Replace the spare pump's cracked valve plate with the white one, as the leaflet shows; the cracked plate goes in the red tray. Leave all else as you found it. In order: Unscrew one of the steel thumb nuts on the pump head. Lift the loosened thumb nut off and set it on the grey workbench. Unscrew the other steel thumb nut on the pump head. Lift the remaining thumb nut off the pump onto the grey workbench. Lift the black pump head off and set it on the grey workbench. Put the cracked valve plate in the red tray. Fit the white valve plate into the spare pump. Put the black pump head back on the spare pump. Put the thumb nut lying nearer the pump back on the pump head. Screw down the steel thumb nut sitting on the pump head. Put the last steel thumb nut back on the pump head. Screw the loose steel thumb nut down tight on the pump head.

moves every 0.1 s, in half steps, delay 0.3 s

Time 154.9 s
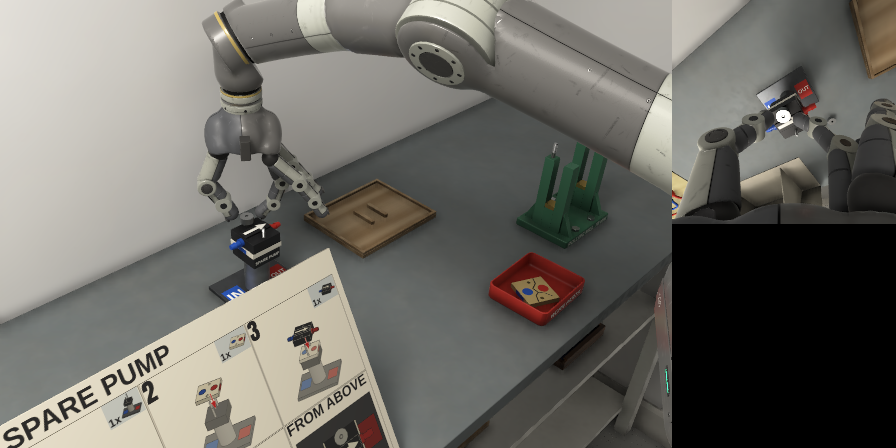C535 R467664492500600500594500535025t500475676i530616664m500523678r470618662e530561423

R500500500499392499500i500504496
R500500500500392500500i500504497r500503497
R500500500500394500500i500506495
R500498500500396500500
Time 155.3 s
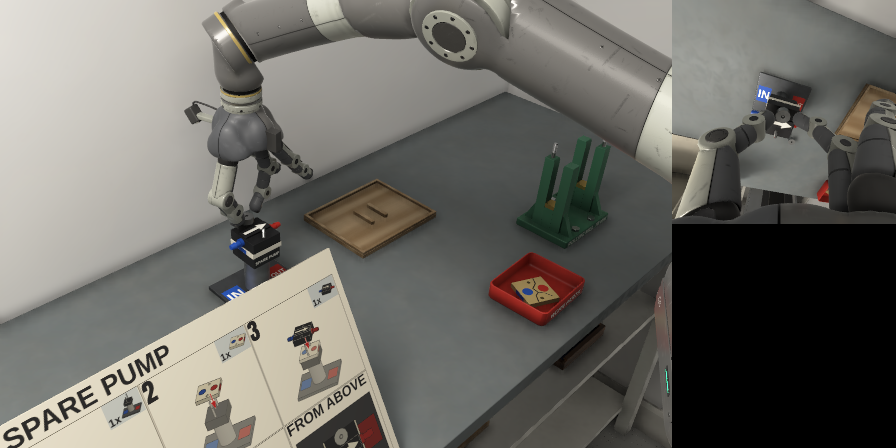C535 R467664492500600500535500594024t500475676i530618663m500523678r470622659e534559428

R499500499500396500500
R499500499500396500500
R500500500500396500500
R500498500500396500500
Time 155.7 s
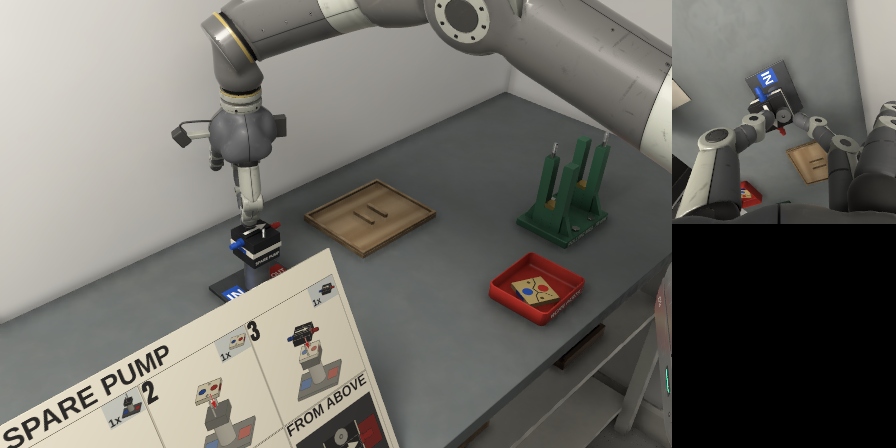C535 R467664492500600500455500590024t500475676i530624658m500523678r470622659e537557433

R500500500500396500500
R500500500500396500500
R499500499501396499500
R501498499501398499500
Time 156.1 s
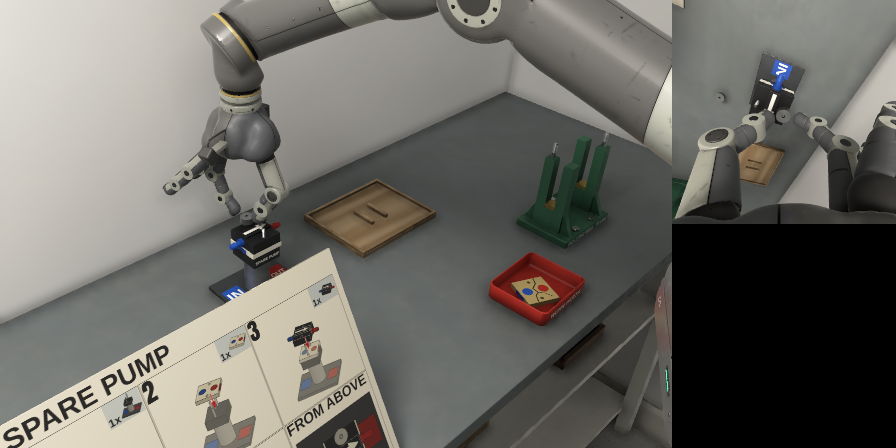C535 R467664492500600500404500529024t500475676i530624658m500523678r470622659e541557438

R501500499500398500500
R500500500500396500500
R500500500500396500500
R501500499500396500500
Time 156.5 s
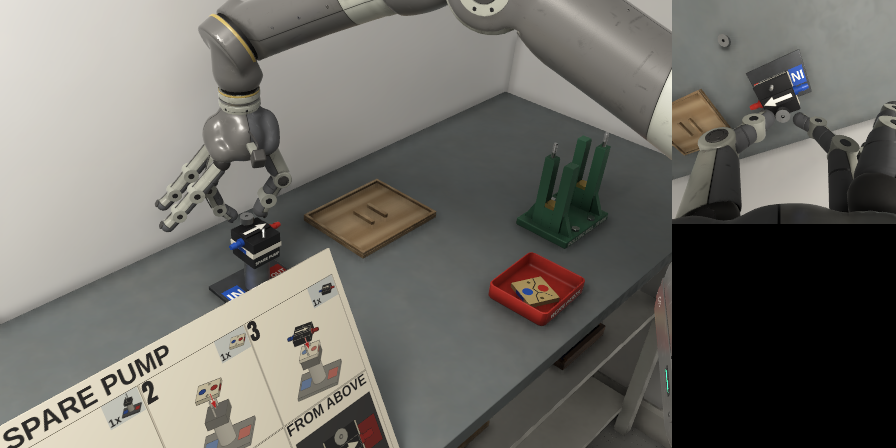C535 R467664491500600500412500452024t500475676i530624658m500523678r470622659e544557442

R503500500500396500500
R501504499500398500500
R500506500501404499500
R500506500501432499500
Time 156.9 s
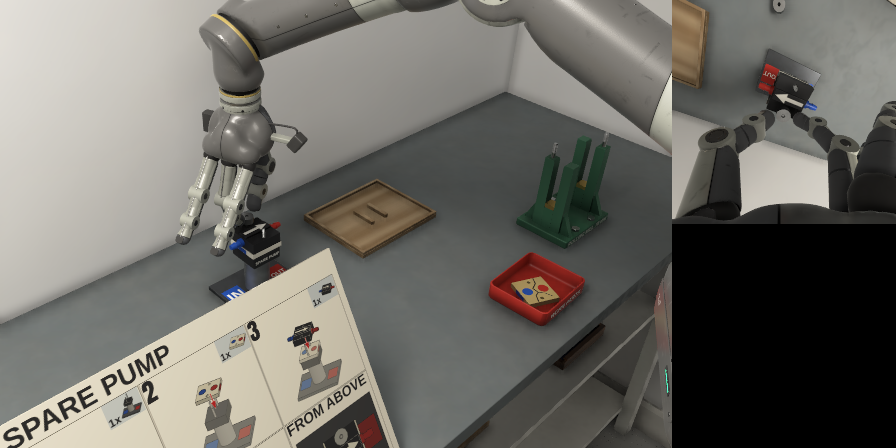C535 R467664491500600500475500403024t500475676i530624658m500523678r470622659e547557446

R500502500500462500500
R501500499500476500500
R501502499500480500500
R500502500500480500500
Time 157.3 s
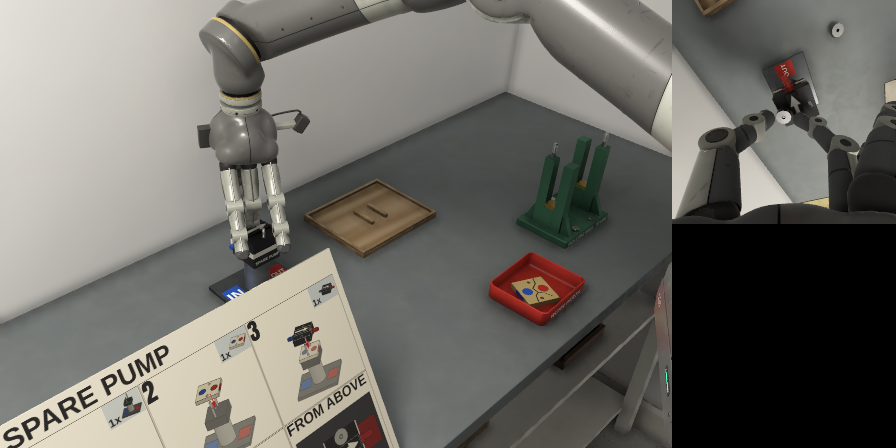C535 R467665491500600501535501406024t500475676i530624658m500523678r470622659e548558448

R501502501500478500500
R500502500500478500500
R501502499499480499500e506508511
R501504499499478499500e520520532
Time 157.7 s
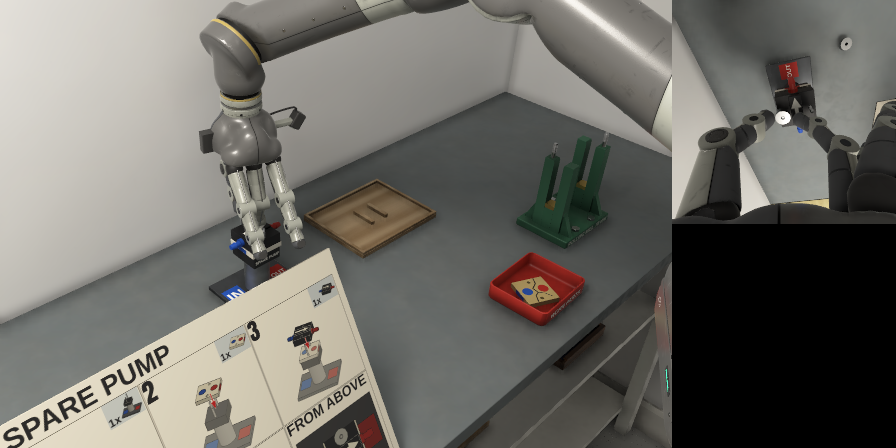C535 R467665491500600501551501414024t500475676i530624658m500523678r470622659e549559449

R500502500500480500500e530526544
R500500503
hold
hold
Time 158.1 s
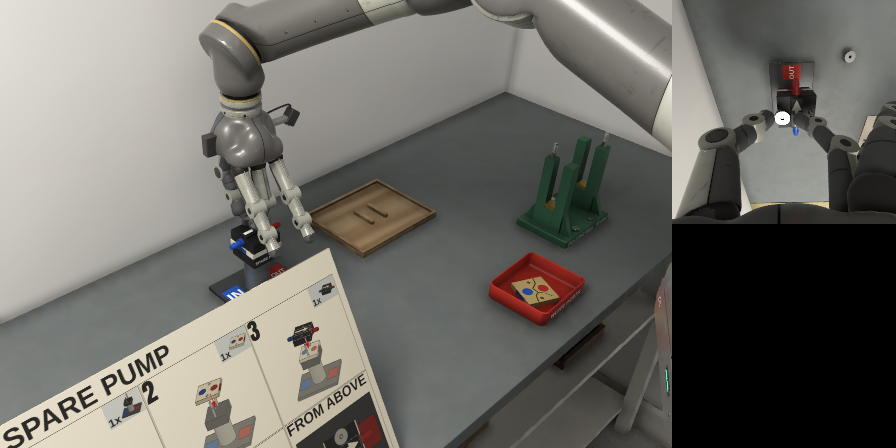C535 R467666491501600500565500424024t500475676i530624658m500523678r470622659e552562455

hold
Rt500506500m500495500r500502498
R500498500500498500500
Rm500495500
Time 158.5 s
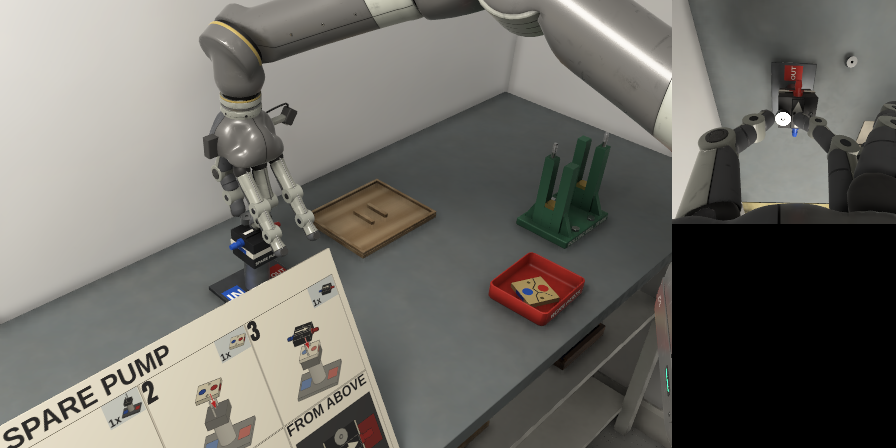C535 R467666491500600500566500425024t500475676i530624658m500523678r470622659e553563455

Rt500502499m500498499
Rt500504498i500499500m500494498r500502498
Rt500507497i500496503m500490496r500498502
R501500499500510500500t500508497i500492506m500489496r500494505
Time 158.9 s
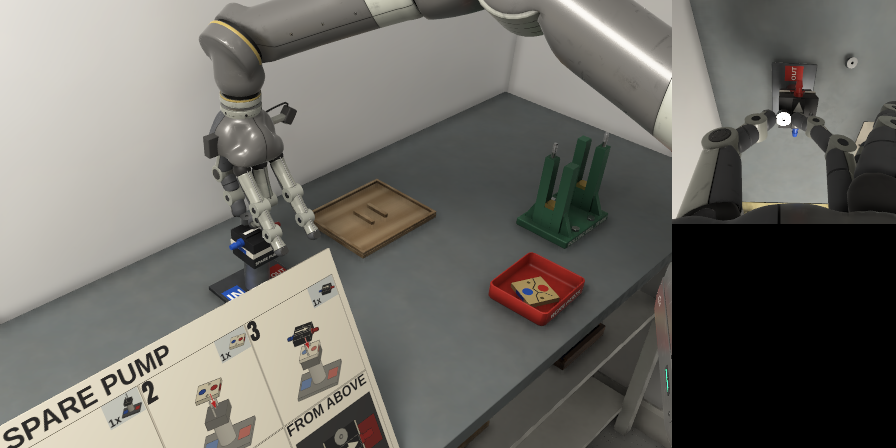C535 R467665492500600500567500426019t500478677i530624658m500520679r470621660e553563455

R501500499499548501500t500508497i500493506r500492506
R499500499499584501500i500495504r500491506e498498496
R499500499500598500500i500497502r500493505
R499500499500600500500r500492505
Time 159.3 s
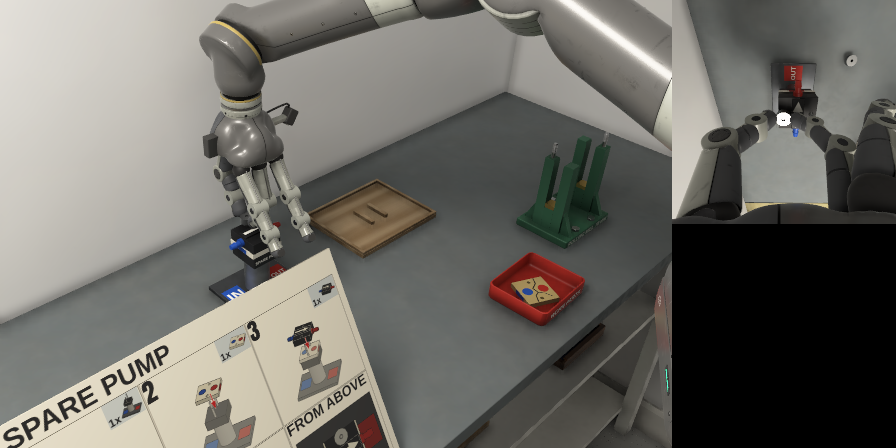C535 R467666491500600500554500416017t500478676i530612667m500518678r470616664e553562455

R499500499500598500500i500498501r500492505
R499500499500598500500i500498501
R499500499500600500500i500496502r500495503
R500498500500600500500i500495503r500496502
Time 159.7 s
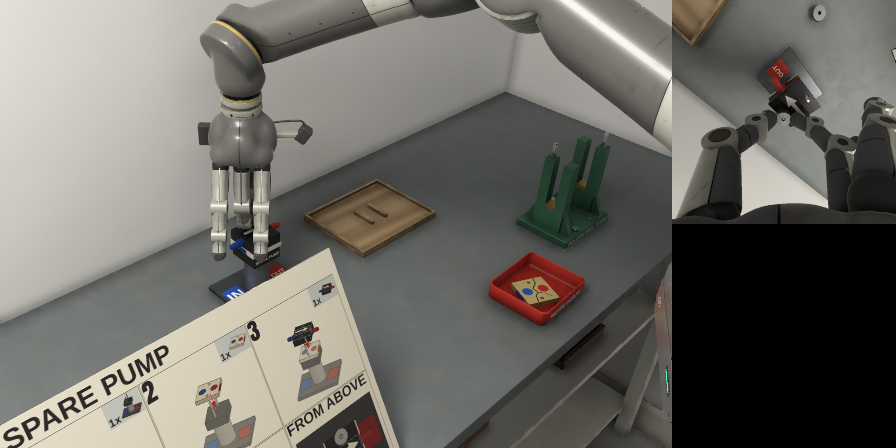C535 R467666491500600500481500402017t500478676i530609670m500518678r470606671e551561453

R499500501500598500500i500495503e493498490
R499500501500598500500i500495503r500497501
R499500501500600500500r500497501
R499500501500600500500
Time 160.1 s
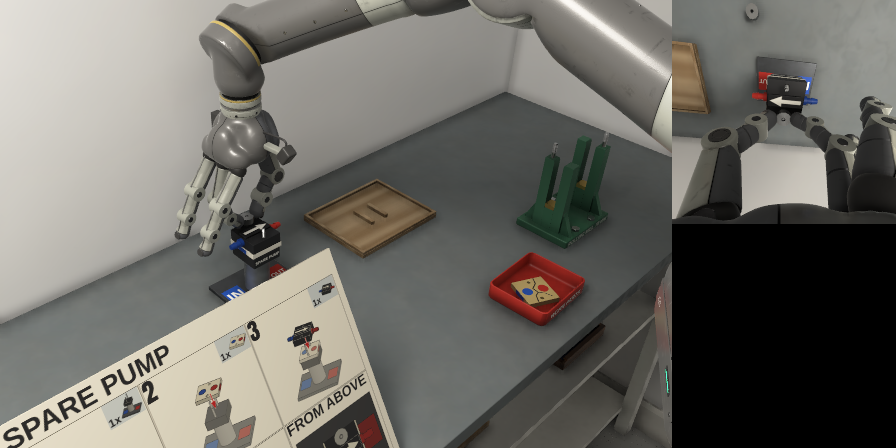C535 R467666491500600500418500442017t500478676i530604672m500518678r470600674e549560450

R499500501500600500500r500496501
R501500501500600500500
R501500501501602501500
R501500501501604501500
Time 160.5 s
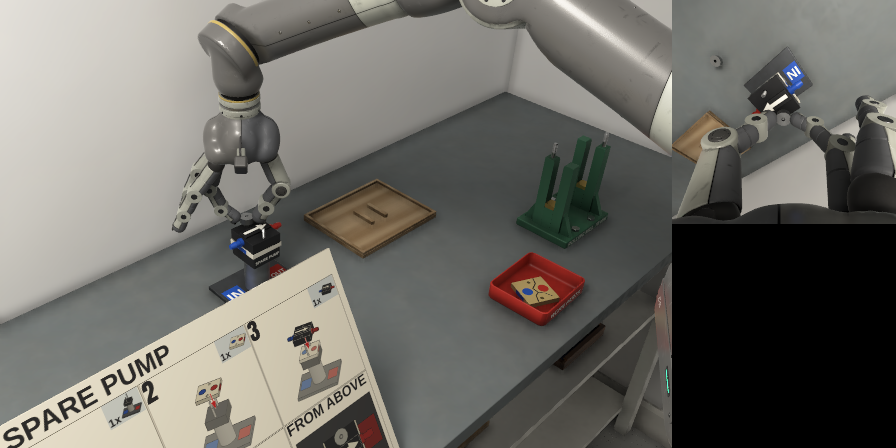C535 R467666491501600500401501516017t500478676i530601674m500518678r470597675e546559446

R501500501499604501500
R501500501499604501500e493498490
R501500501500604500500
R501500501500604500500
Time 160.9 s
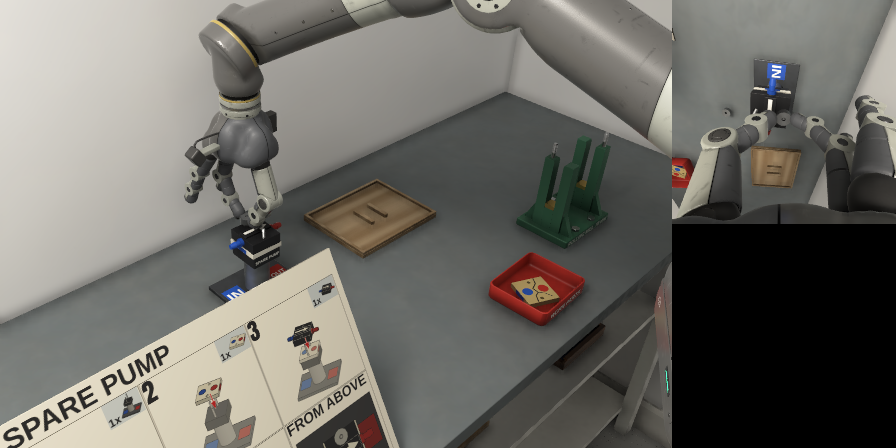C535 R467666492500600500442500582017t500478676i530601674m500518678r470594676e544558442

R501500501500604500500
R501500501500604500500
R503500500500604500500
R501500499500604500500
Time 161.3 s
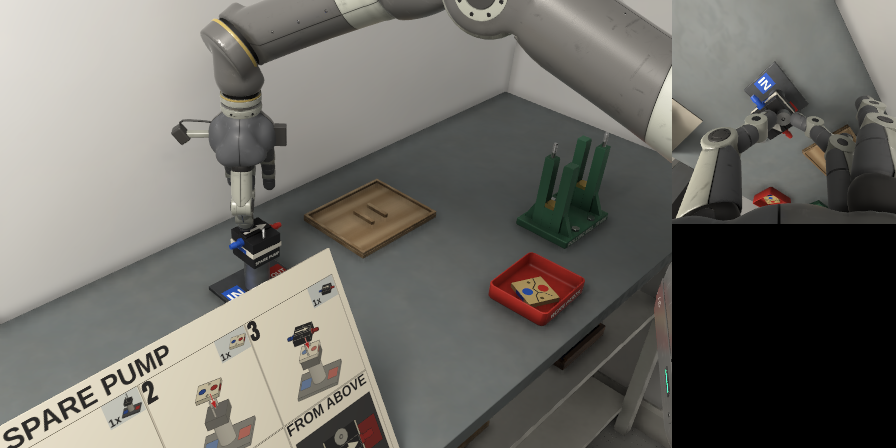C535 R467666492500600500519500598017t500478676i530601674m500518678r470594676e541558439

R501500499500604500500
R500500500501604499500e487504482
R500500500501604499500
R500500500500604500500
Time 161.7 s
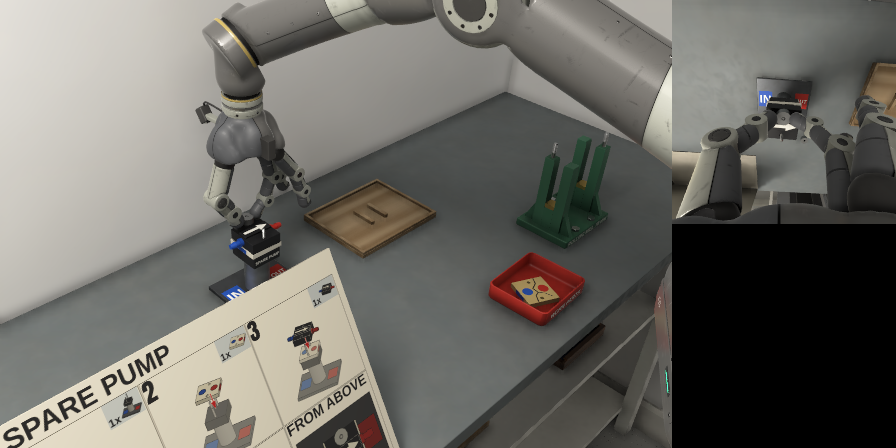C535 R467666492500600500584501554016t500478676i530601674m500518678r470595676e538558434

R501498499500604500500
R501498499500604500500
R500500500500606500500
R500500500500600500500
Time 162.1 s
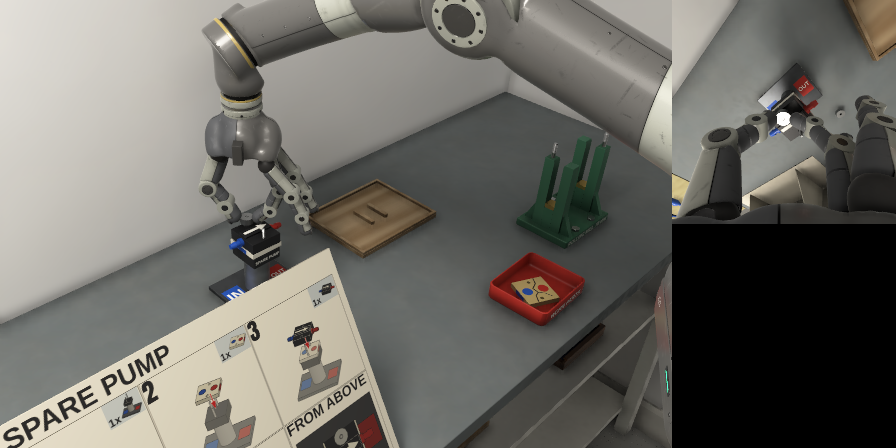C535 R467666491500600500597500476016t500479676i530601674m500518678r470595676e535559430

R500500500500572500500
R500500500500546500500
R501500499500534500500
R501500499501532499500e481518471
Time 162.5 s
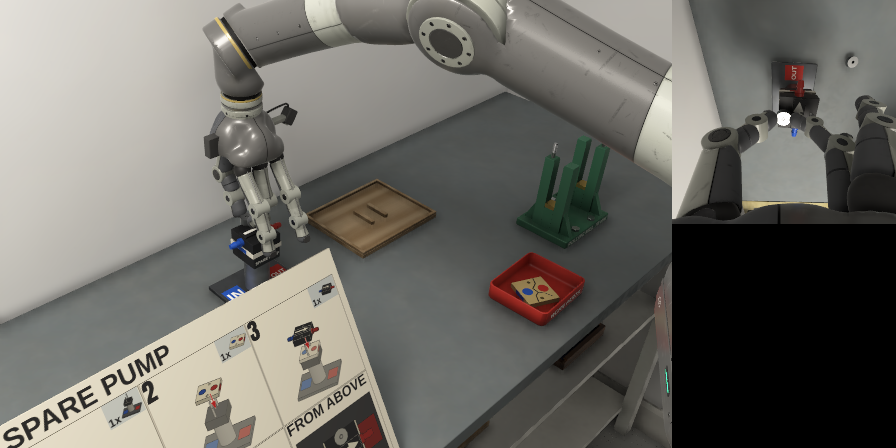C535 R467666491500600500558500419016t500479676i530601674m500518678r470595676e531561425

R503502500500534497500e466542452
R501502499500534500500e460556446
R499500499500522500500e472548460
R499498499500508500500
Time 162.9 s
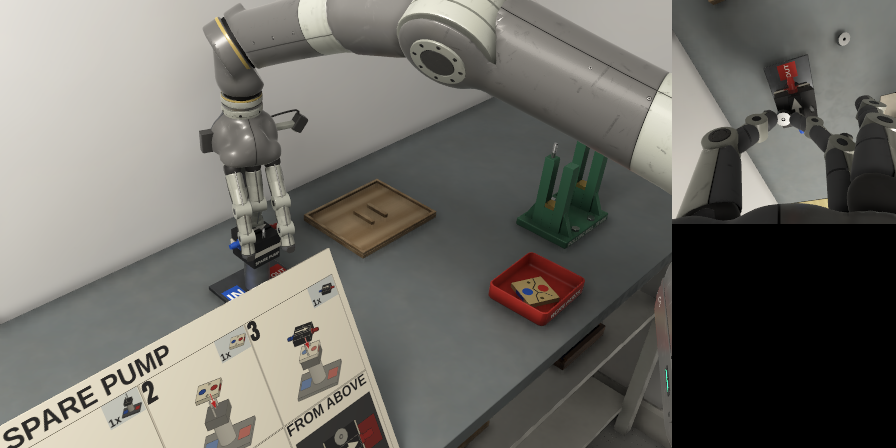C535 R467666491500600500534500406015t500479676i530601674m500518678r470595676e527566419

R500500500
hold
hold
Rt500503499m500496498
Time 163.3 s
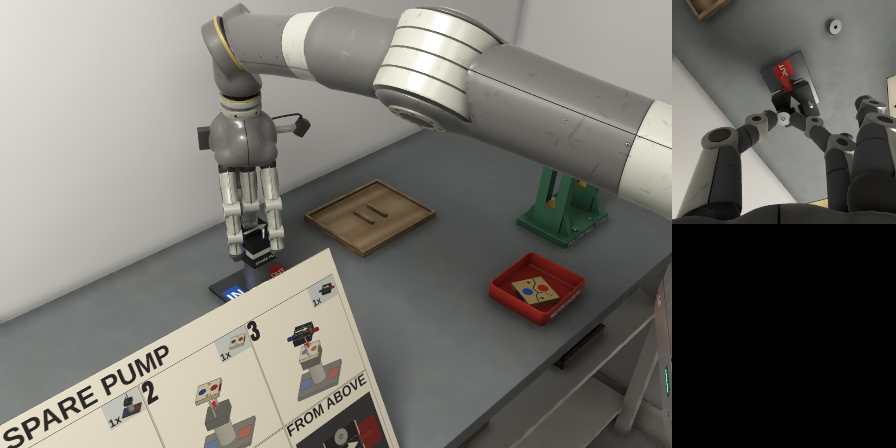C535 R467666491500600500524500403015t500479676i530601674m500518678r470595676e524572414

R500496500t500499500m500501500e497506494
R500494500500472500500t500498500m500502500e500500497
R501494499500430500500t500497500m500502500
R503494500500404500500m500502500
R501494501500396500500i500502499m500502500r500502499
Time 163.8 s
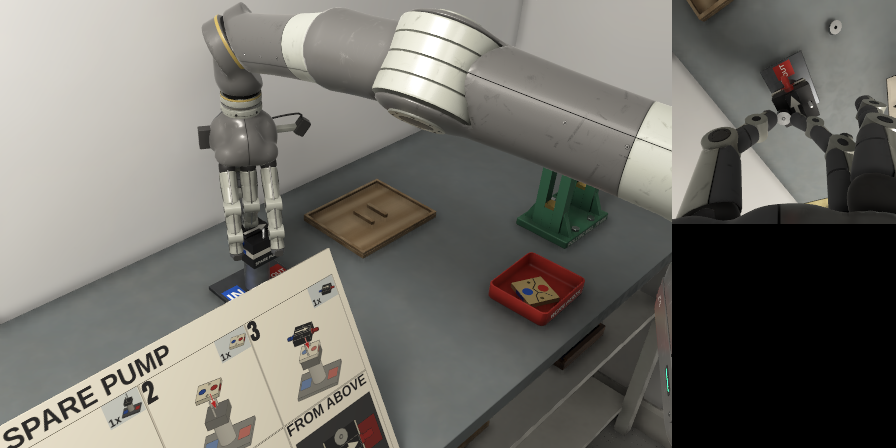C535 R467665491500600500533500405018t500478676i530601674m500519678r470595676e523572414

R500494500500394500500i500510494r500512494
R501496501500392500500i500514491m500501500r500520489
R501498501500392500500i500513491m500501500
R499500501500392500500i500511492r500514491
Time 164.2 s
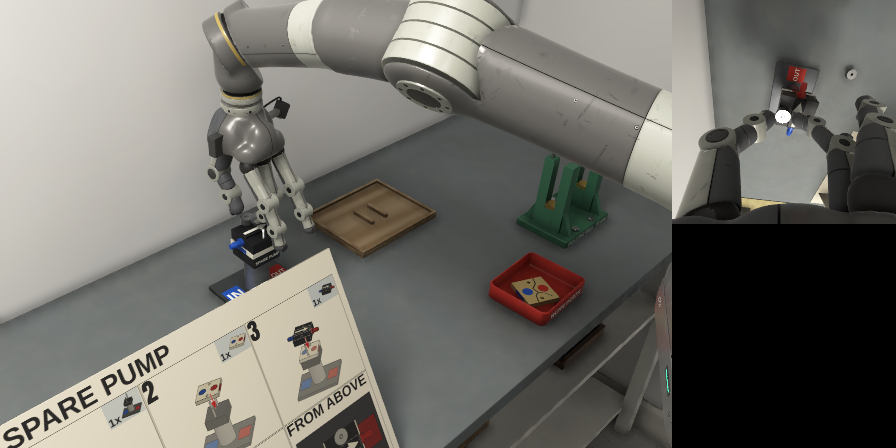C535 R467664491500600500590500456022t500476676i530603673m500521678r470598674e526566417

R499500501500390500500i500511491r500511492
R500498500500390500500r500509493
R500498500500392500500i500505496r500506495
R500500500500392500500i500504496
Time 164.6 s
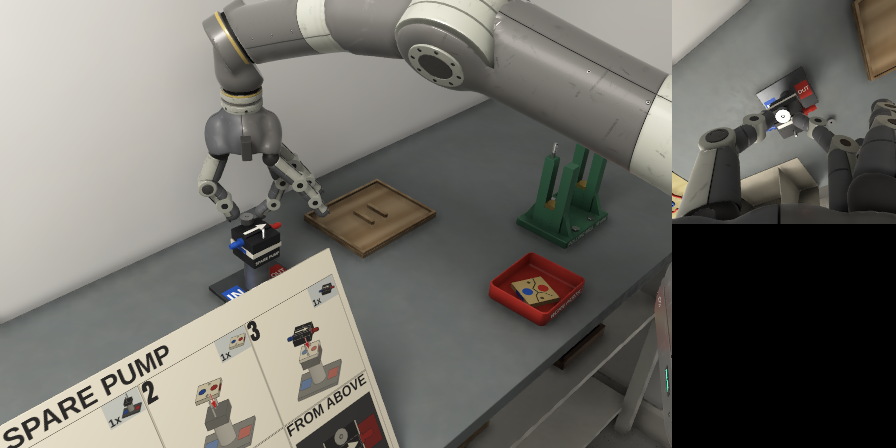C535 R467664492500600500593500538023t500476676i530620661m500522678r470618662e530562422

R499500501500392500500i500503497r500502498
R500500500500392500500
R500500500500392500500
R500498500500394500500
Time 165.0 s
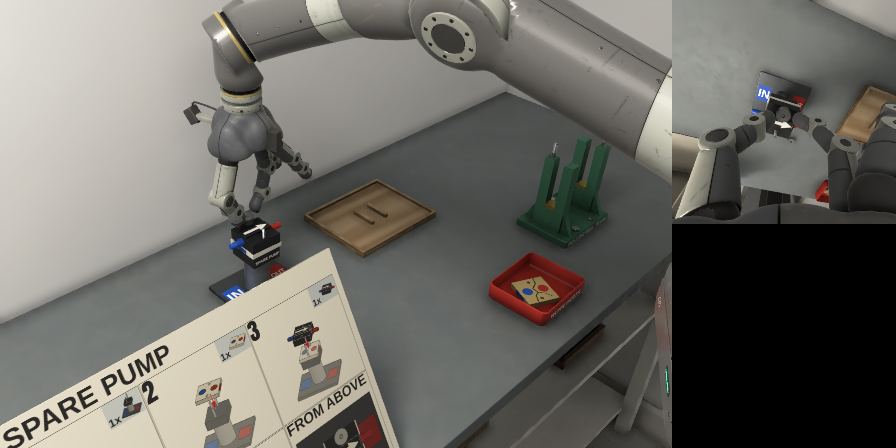C535 R467664492500600500533500594023t500476676i530624658m500522678r470624658e533559427

R499500501500396500500
R499500499500396500500
R499500499500398500500
R500500500500398500500
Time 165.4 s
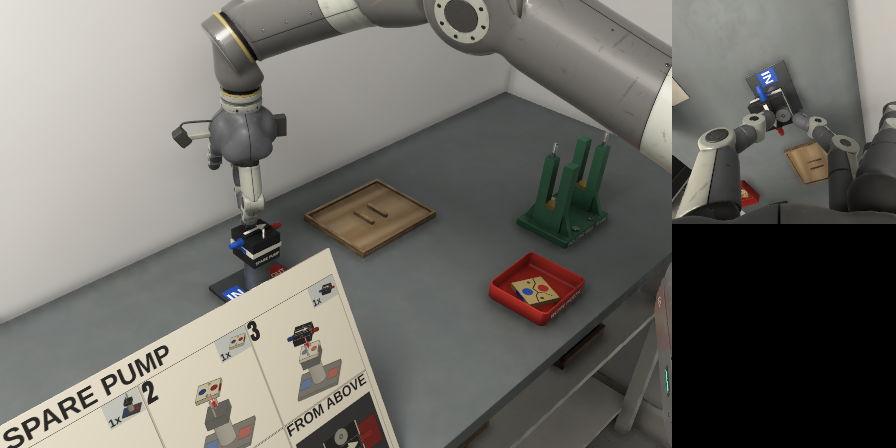C535 R467664492500600500453500588023t500476676i530624657m500522678r470625657e537558432

R500500500500396500500
R500498500501396499500
R501498499501396499500
R500500497500398500500
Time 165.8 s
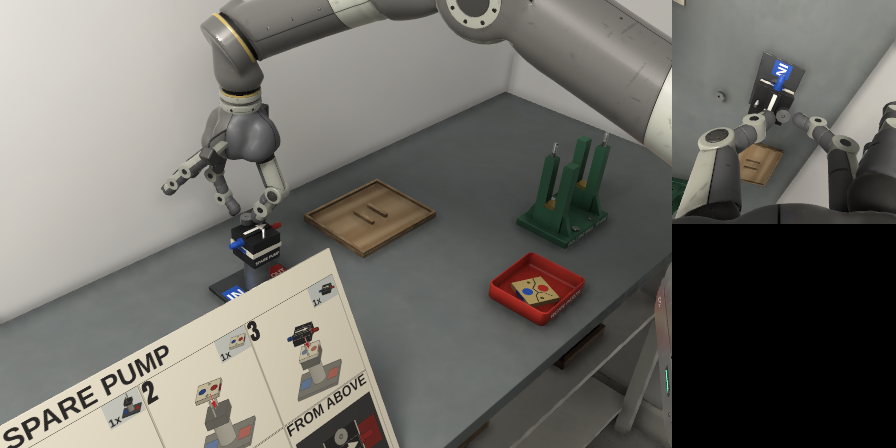C535 R467664492500600500404500527023t500476676i530624657m500522678r470625657e540557437

R500500500500398500500
R500500500500396500500
R501500499500396500500
R503500500501396499500
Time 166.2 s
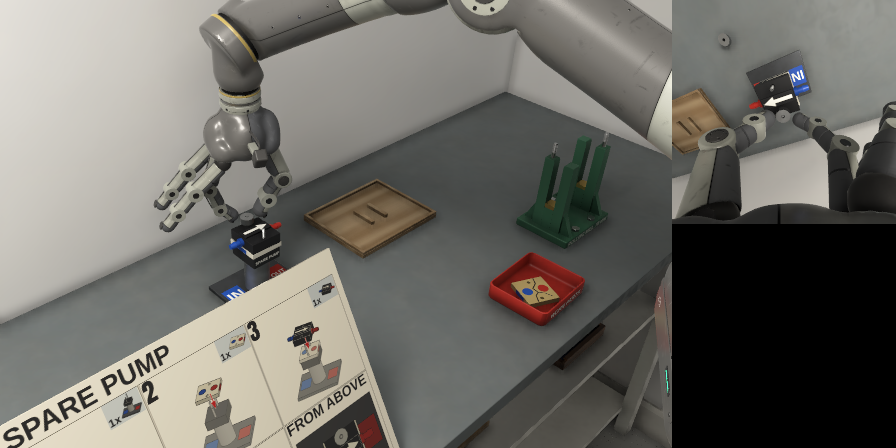C535 R467664491500600500413500450023t500476676i530624657m500522678r470625657e543557441

R501500499501396499500
R501502499499396499500
R500506500499398499500
R501506501500420500500
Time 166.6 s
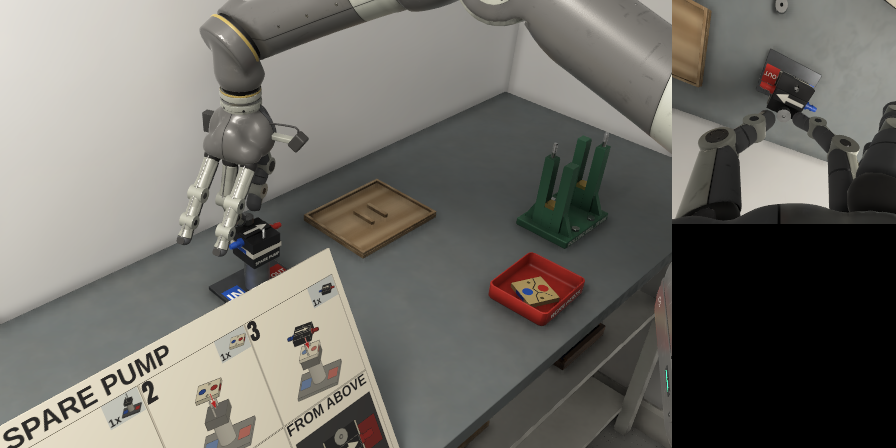C535 R467664491500600501477501403023t500476676i530624657m500522678r470625657e546557445

R500504500500452500500
R500500500500472500500
R500502500500480500500
R500502500500480500500
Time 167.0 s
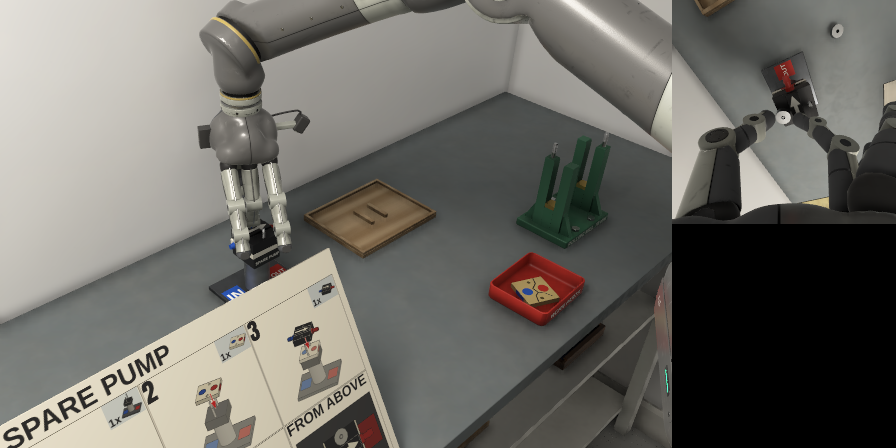C535 R467665491500600500536500407023t500476676i530624657m500522678r470625657e548558448

R501502499500480500500
R500500500500478500500
R500502500500478500500
R501504499500478500500e516510523
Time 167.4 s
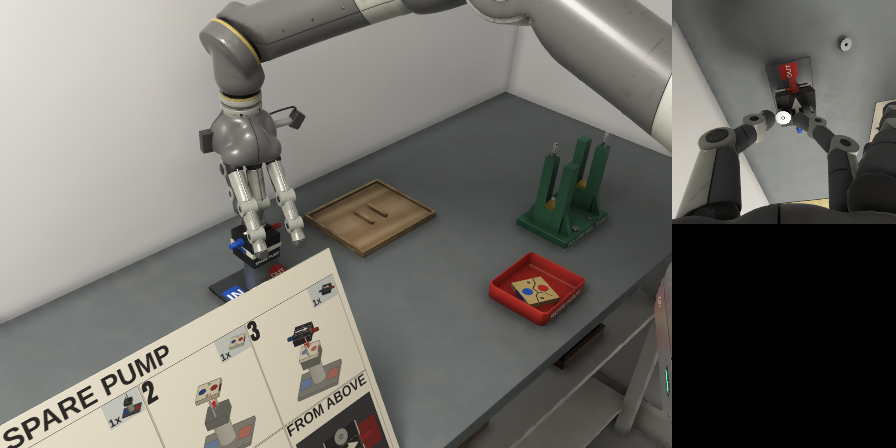C535 R467665491500600500551500414023t500476676i530624657m500522678r470625657e548559449

R501504499500480500500e531524546
R501500501500486500500e528524540
R500498503
hold
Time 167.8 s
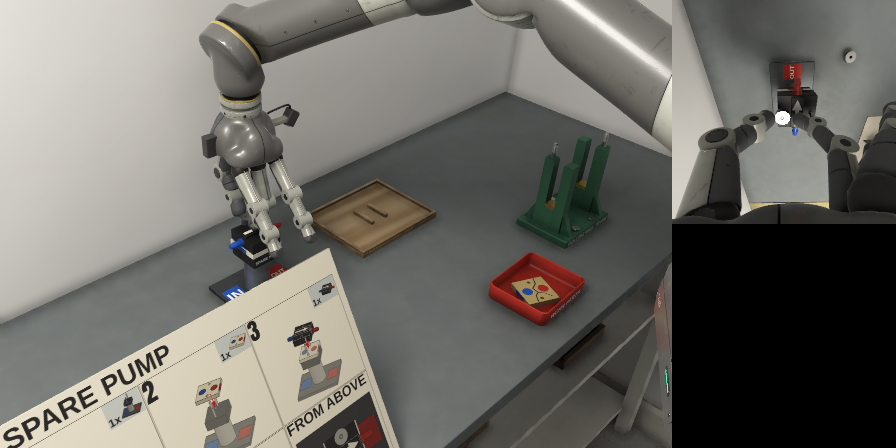C535 R467666491500600500565500424023t500476676i530624657m500522678r470625657e552562454

hold
Rt500501500m500499500
Rt500505500m500495500
hold
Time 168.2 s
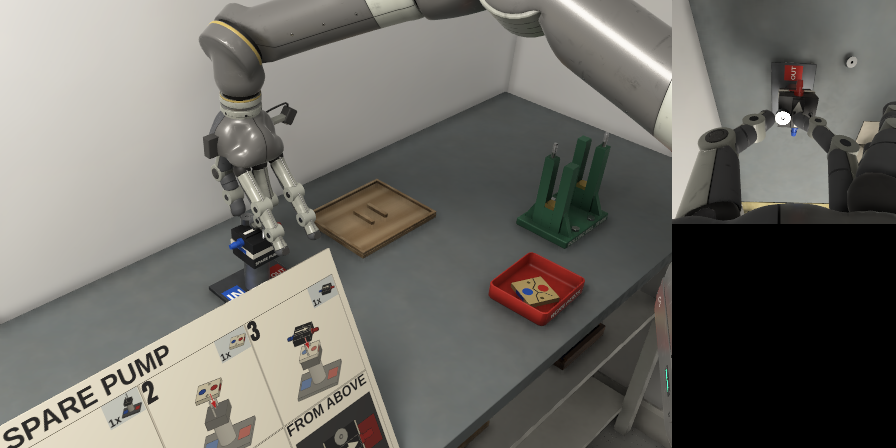C535 R467665491500600500567500426023t500475676i530624657m500522678r470625657e553563456

Rt500499500m500495500
Rt500501500m500499500
Rt500504499i500498502m500495498r500498502
Rt500508497i500493506m500491496r500493506
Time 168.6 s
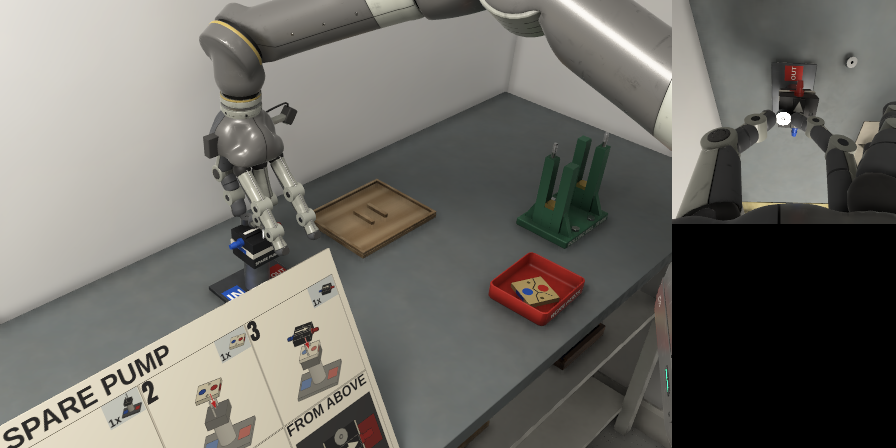C535 R467665491500600500567500425019t500477676i530624657m500519678r470625657e553563456

R500500500500530500500m500490496r500493506
R500500500500572500500t500508497i500492506r500492506
R499500499500594500500t500507498i500492506r500492506
R499500499500600500500i500492506r500492506
R499500499500600500500i500492505r500492505
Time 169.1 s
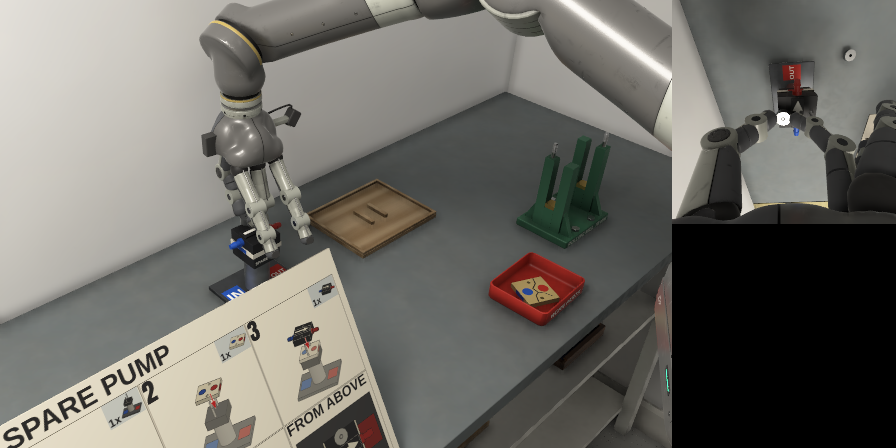C535 R467666491500600500545500411016t500478675i530618663m500518678r470618663e553563455

R499500499500600500500i500492505r500492505
R500500500501598501500i500492505r500492505
R500500500501598501500i500492505r500492505e494496495
R499500501499600501500i500492504r500492505
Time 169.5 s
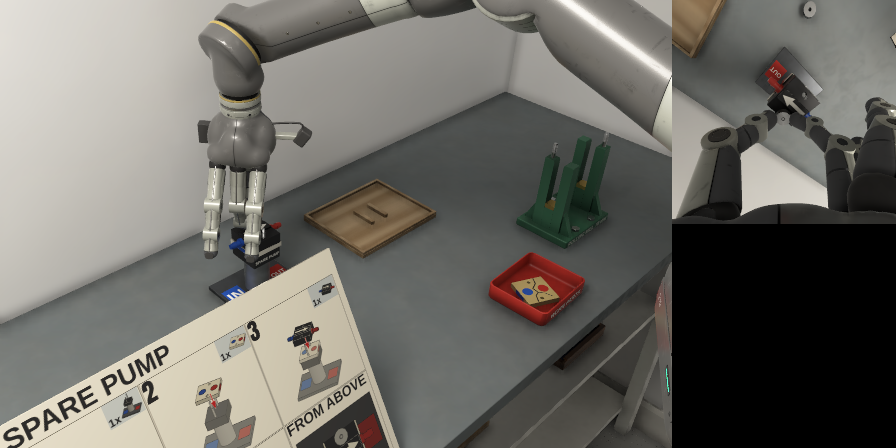C535 R467666491501600500470500405016t500478676i530608670m500518678r470608669e550561452

R499502501499600501500
R499500501500600500500
R500500500500598500500i500496502r500499500
R500500500500598500500
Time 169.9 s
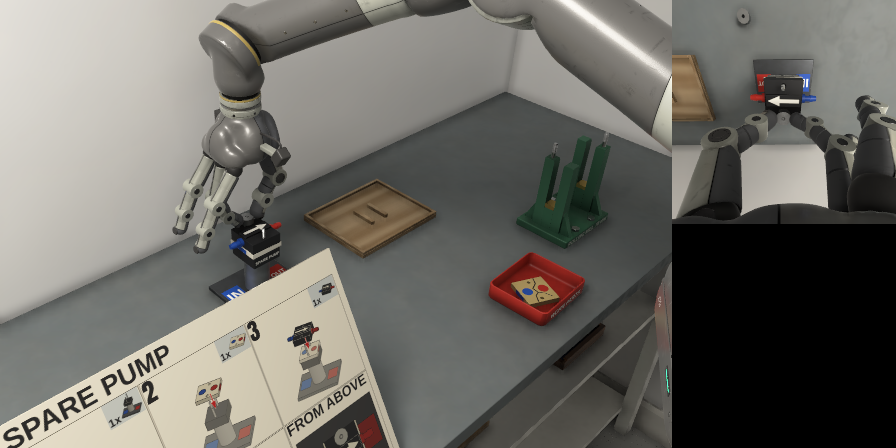C535 R467666491500600500412500452016t500479676i530598675m500518678r470599675e549560450

R500500500500600500500
R500500503500602500500i500499500r500498501
R501500501499604501500
R501500501499604501500
